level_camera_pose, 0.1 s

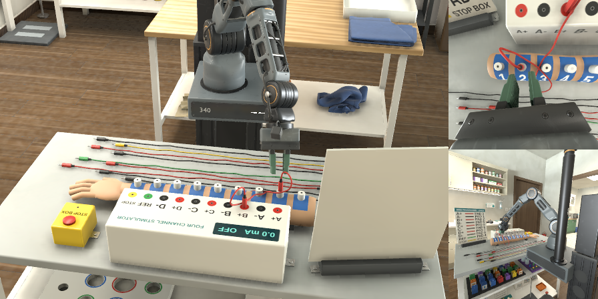R 142 885 1272, 0 86 -51, -100 -1 -2, 21. Base. Camera 1035, 0 54 84, 100 0 0
R536721568500586449400499498021 B500500500

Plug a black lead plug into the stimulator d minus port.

R532715573496591458401491490021
